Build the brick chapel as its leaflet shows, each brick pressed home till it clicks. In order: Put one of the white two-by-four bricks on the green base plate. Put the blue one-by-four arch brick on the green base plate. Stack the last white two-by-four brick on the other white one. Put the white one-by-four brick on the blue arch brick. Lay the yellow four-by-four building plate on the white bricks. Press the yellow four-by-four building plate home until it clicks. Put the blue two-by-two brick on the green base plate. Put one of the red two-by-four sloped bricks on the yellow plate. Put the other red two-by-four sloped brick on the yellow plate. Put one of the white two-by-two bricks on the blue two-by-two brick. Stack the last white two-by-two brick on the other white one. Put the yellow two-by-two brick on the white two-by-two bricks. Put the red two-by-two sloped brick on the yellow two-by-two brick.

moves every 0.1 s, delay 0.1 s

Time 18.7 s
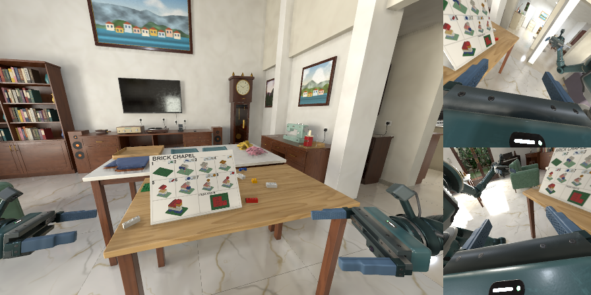C515 R554565316403519517516496599110e607607252 L416569328591513540542478412110e381598241 E504514

hold
B500499500
B502497500
B504494500
B505492500
B507489500
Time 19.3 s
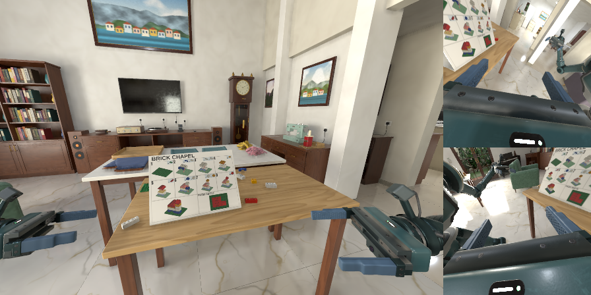C515 R554565316403519517516496599110e608607253 L416569328591513540542478412110e381598241 E504514

B509486500
B510483500
B511481500
B513478500
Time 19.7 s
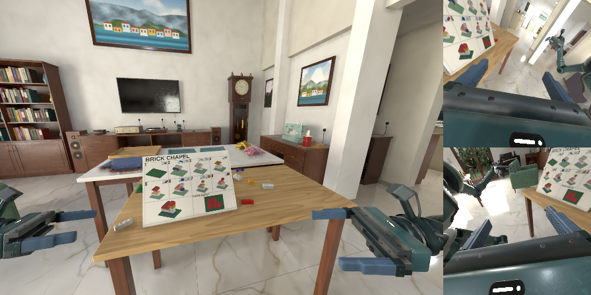C515 R554565316403519517516496599110e608607253 L416569328591513540542478412110e382598242 E504514

B515476500
B516474500
B517472500
B518470501
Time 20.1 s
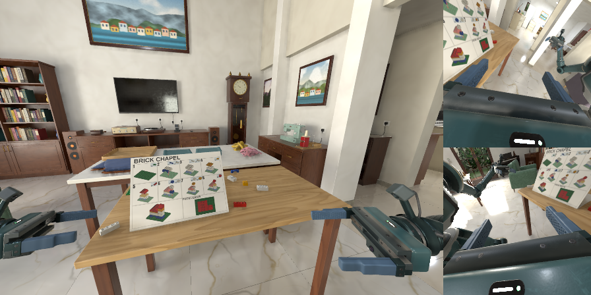C515 R554565316403519517516496599110e609607253 L416569328591513540542478412110e383598242 E504514

B519468501
B520467500
B521466500
B522464500
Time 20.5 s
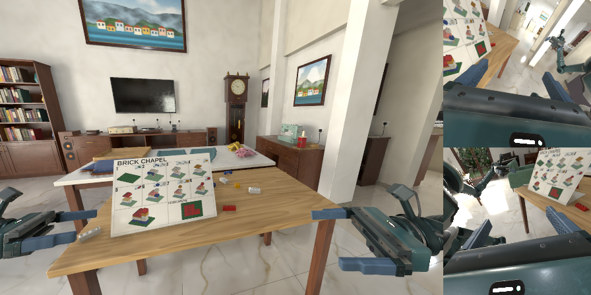C514 R554565316403519517516496599110e609607254 L416569328591513540542478412110e383598242 E504514

B522463500
B523462500
B523462500
B524461500
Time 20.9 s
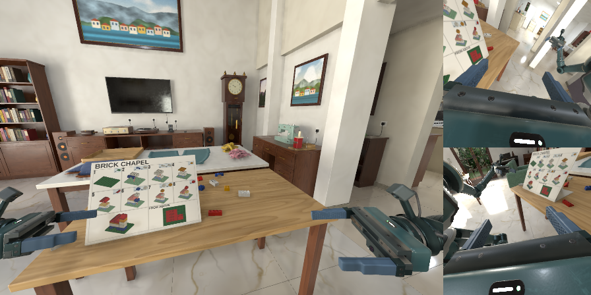C514 R554565316403519517516496599110e609607254 L416569328591513540542478412110e383598242 E504514

B524461500
B523462501
B523462501
B523462500
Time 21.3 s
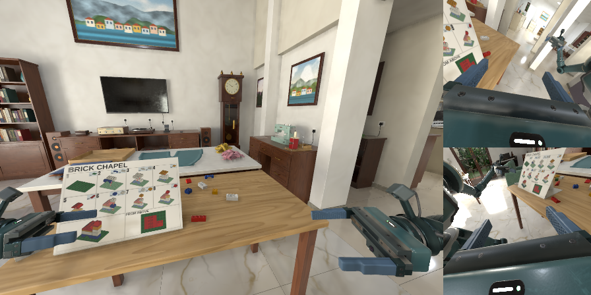C515 R554565316403519517516496599110e609607253 L416569328591513540542478412110e383598242 E504514

B523462500
B522463500
B522464500
B521466500
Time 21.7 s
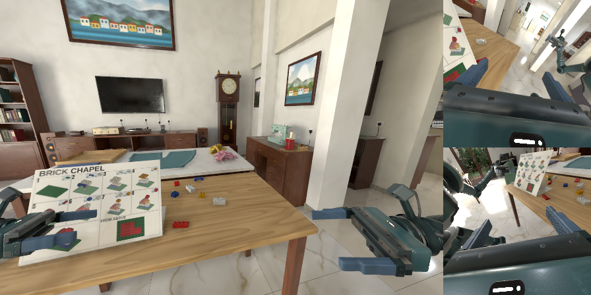C515 R554565316403519517516496599110e609607253 L416569328591513540542478412110e383598242 E504514

B520468500
B519469500
B518470500
B517472501
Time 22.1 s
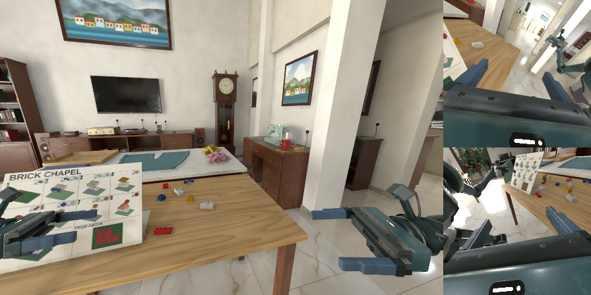C515 R554565316403519517516496599110e609607253 L416569328591513540542478412110e383598242 E504514

B515474501
B514477500
B513479500
B512481500
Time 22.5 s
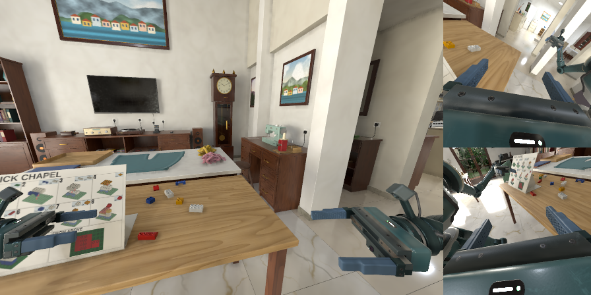C514 R554565316403519517516496599110e608607253 L416569328591513540542478412110e382598242 E504514

B510484500
B508487500
B506489500
B505491500
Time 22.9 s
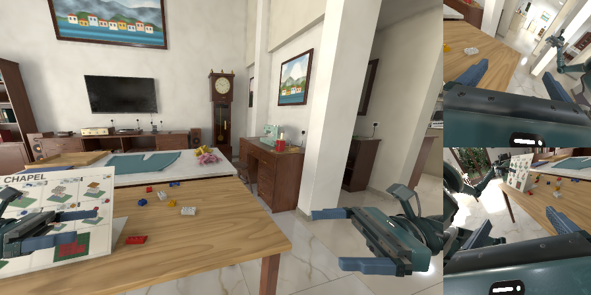C515 R554565316403519517516496599110e608607253 L416569328591513540542478412110e381598241 E504514

B503494500
hold
hold
hold
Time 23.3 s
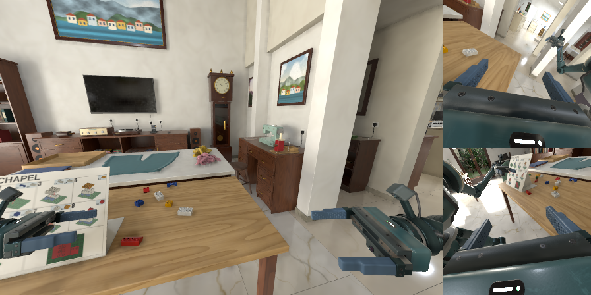C515 R554565316403519517516496599110e607607252 L416569328591513540542478412110e381598241 E504514

hold
hold
E512509
E539528
E571551
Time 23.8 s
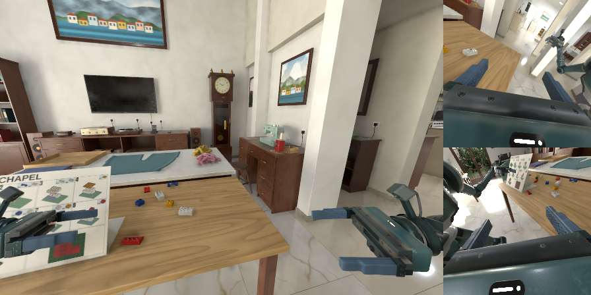C516 R557565314404519519519496598110e608607249 L419568330592513537539478411110e381597244 E505515

E596569
E602574
E587563
E555540
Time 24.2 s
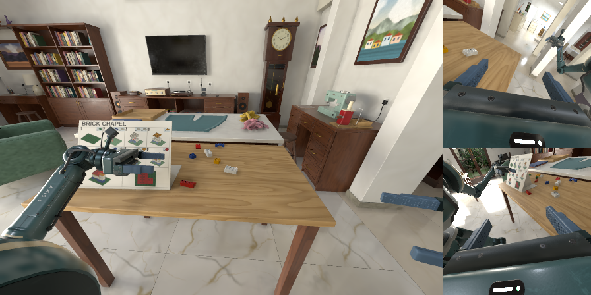C532 R586559287418519555555496584110e608601207 L465562354599513499502478402110e397591289 E528531

hold
hold
hold
hold
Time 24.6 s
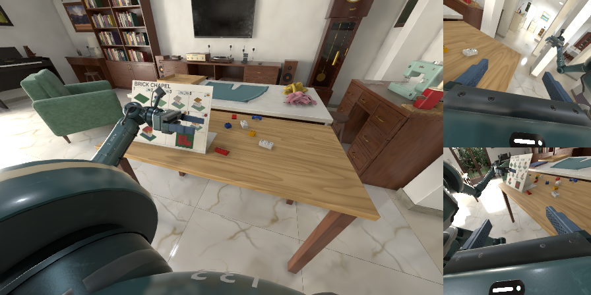C538 R593556275427519565566496575110e604598193 L482559358598513486489478403110e406589303 E536537

hold
hold
L503501502501497501476
L507503505502494503500
L517507509502491505500
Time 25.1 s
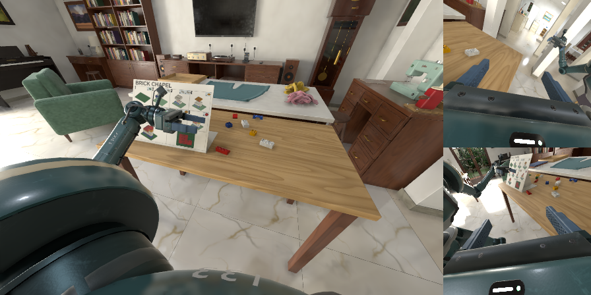C538 R593556275427519565566496575110e604598193 L484560359598515490493479402097e406589303 E536537

L528511515502488507500
L537513520503486508500
L542514522503485509500
L544516523502484509500
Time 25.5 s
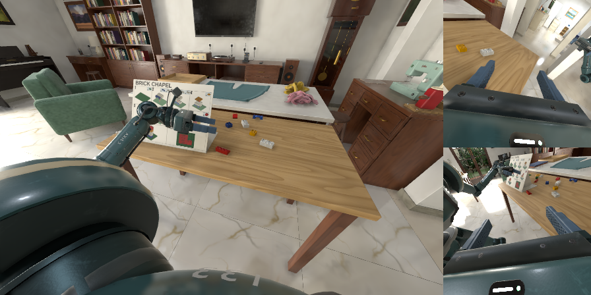C538 R593556275427519565566496575110e604598193 L499566368596527510515483403086e406584307 E536537

L544516523502484509500e507481525
L543516523501484509500e517486528
L543516523500484509500e529496528
L543516523500484508500e541508526
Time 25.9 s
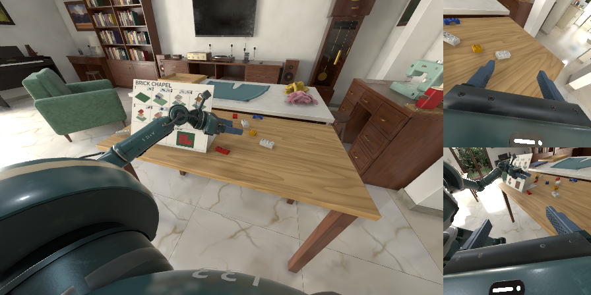C538 R593556275427519565566496575110e604598193 L518573378586539533540488409086e414579319 E536537

L543516522500484509500e553515524
L543516523499484509500
L543515523498483509500
L543516522498483509500
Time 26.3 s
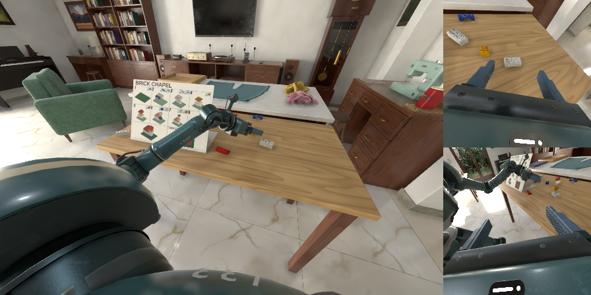C538 R593556275427519565566496575110e604598193 L537580388570550551562494421086e438585328 E536537

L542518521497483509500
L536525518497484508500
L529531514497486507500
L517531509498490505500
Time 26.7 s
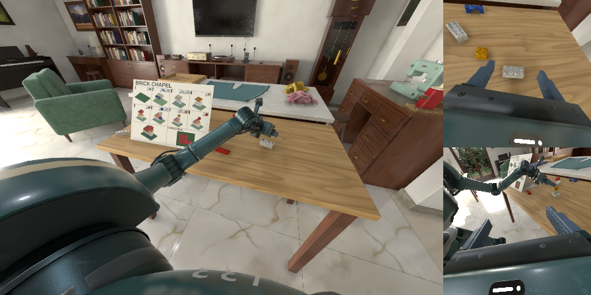C538 R593556275427519565566496575110e604598193 L553590396551559563578499438086e462586330 E536537

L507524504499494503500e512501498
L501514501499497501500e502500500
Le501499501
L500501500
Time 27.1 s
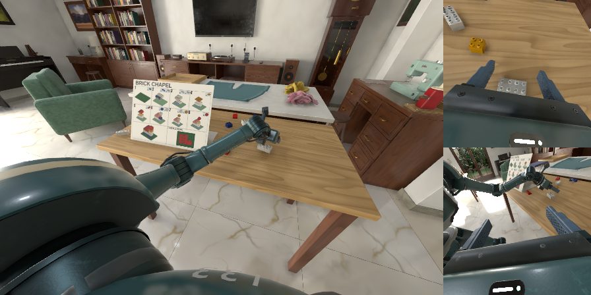C538 R593556275427519565566496575110e604598193 L555597397546561564582500442086e465586330 E536537

hold
L499500499
L496498494500499501500
L493495489
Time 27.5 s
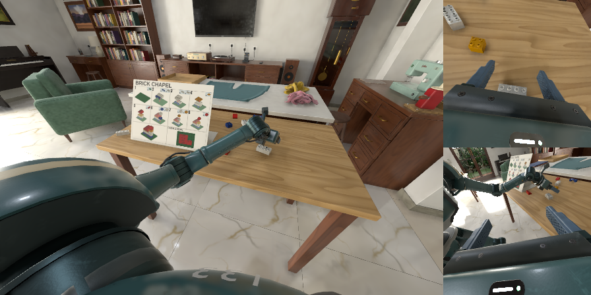C538 R593556275427519565566496575110e604598193 L554596396545562565582500443086e464586330 E536537

L489492483500499500500
L486491480
L487493481500499500500
L491499487
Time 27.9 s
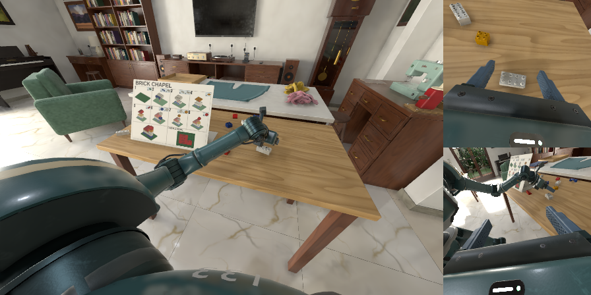C538 R593556275427519565566496575110e604598193 L549593388544561566583500444086e459588329 E536537

L495506492499499500500
L497511496
L499508499
hold
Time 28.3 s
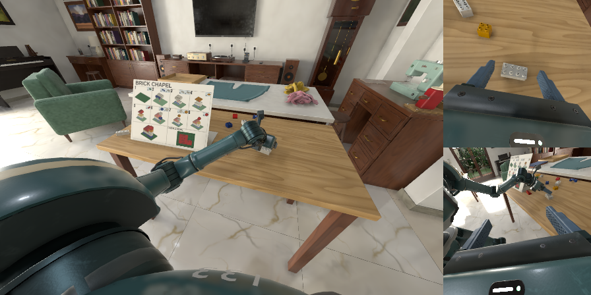C538 R593556275427519565566496575110e604598193 L547596386543562565583500445086e457590328 E536537

hold
hold
L502505504
L505510507
L506515508
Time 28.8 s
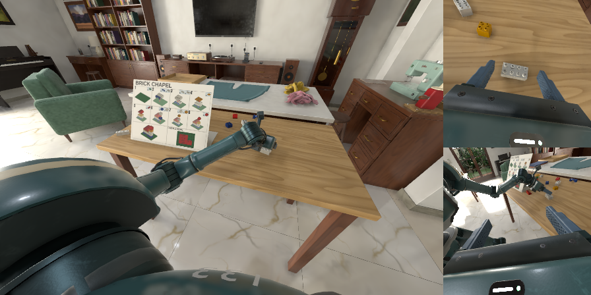C538 R593556275427519565566496575110e604598193 L548598387543562565583500445086e458590327 E536537

L506518508
L504518506
L501514503
L500508501
